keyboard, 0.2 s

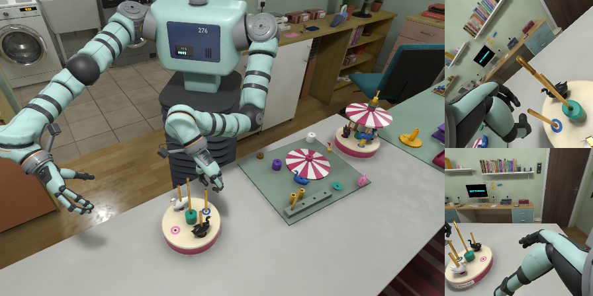R -314 511 421, 68 70 23, 30 2 -95, 81, tips 13 -10 103, 18 89 104, 3 90 105. L -18 566 485, 7 100 -4, -77 8 63, 8, tips 14 -24 91, 15 -54 92, 5 -36 62. Base. Camera 711, 2 65 76, 100 -2 0

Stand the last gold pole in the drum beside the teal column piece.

L> d37 r1 w2 e3
